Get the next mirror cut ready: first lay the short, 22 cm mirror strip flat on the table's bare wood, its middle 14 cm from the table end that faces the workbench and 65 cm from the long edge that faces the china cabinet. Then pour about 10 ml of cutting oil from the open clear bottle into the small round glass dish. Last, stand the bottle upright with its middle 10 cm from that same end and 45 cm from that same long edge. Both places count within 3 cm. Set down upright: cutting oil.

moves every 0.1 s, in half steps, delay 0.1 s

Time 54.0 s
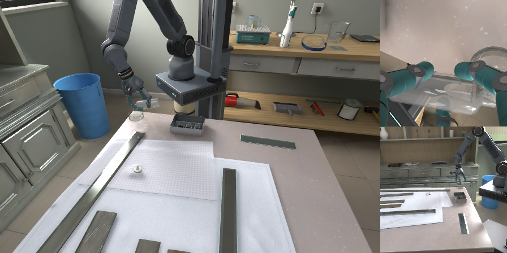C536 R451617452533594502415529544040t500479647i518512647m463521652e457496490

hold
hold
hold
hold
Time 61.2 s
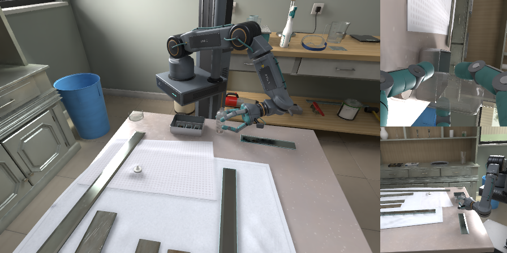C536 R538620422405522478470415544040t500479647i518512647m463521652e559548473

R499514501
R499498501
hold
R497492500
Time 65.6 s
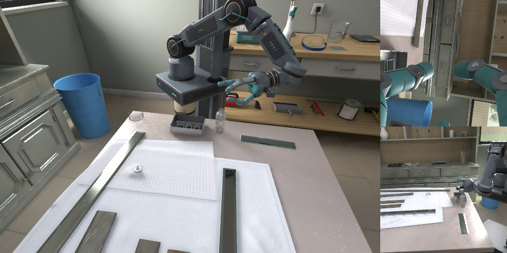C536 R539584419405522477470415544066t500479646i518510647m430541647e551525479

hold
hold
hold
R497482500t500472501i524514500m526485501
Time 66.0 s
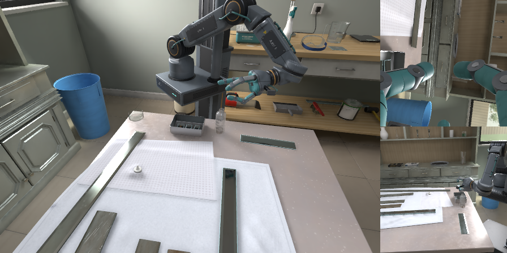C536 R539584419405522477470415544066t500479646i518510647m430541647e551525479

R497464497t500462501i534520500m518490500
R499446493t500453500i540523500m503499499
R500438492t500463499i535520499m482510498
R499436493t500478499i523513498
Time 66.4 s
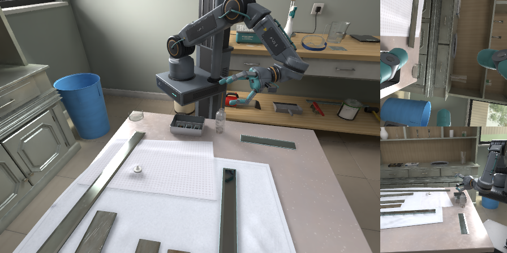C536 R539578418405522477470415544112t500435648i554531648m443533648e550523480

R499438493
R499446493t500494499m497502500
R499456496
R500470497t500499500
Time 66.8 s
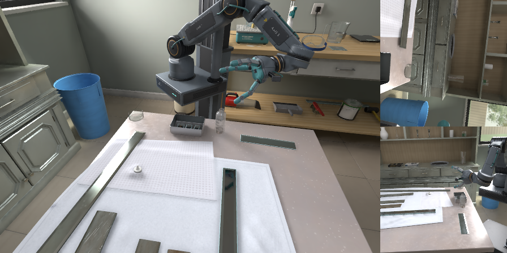C536 R539570417405522477470415544142t500419647i570540646m429541646e549520481

Rt500501500
R497492500
hold
hold
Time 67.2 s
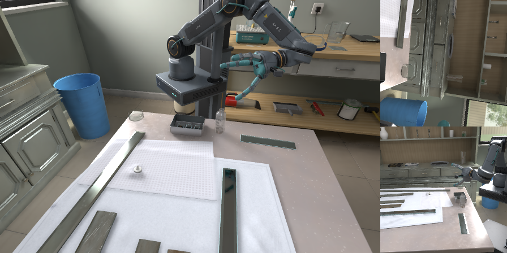C536 R539566416405522477470415544142t500418647i570541646m429541647e548519481

hold
hold
hold
hold
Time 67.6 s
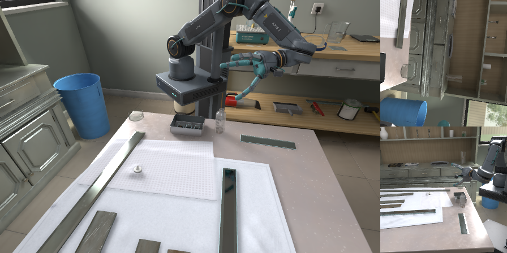C536 R539566416405522477470415544142t500418646i570541646m429541647e548519481

hold
hold
hold
hold
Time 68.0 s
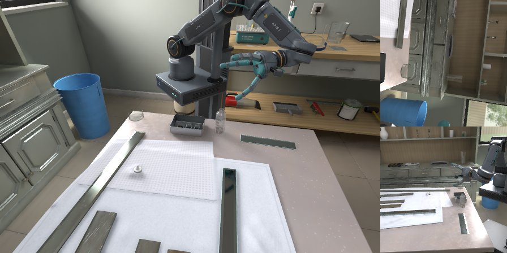C536 R539566416405522477470415544142t500418646i570541646m429541647e548519481

hold
hold
hold
hold
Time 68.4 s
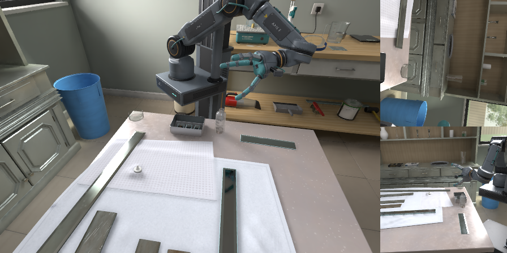C536 R539566416405522477470415544142t500418646i570541646m429541647e548519481

hold
hold
hold
hold
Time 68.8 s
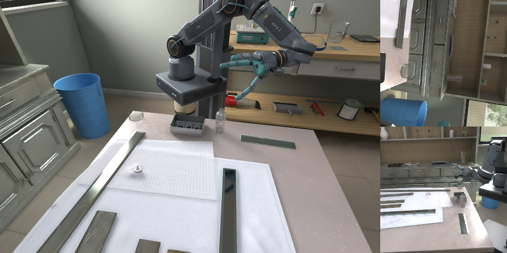C536 R539566416405522477470415544142t500418646i570541646m429541647e548519481

done
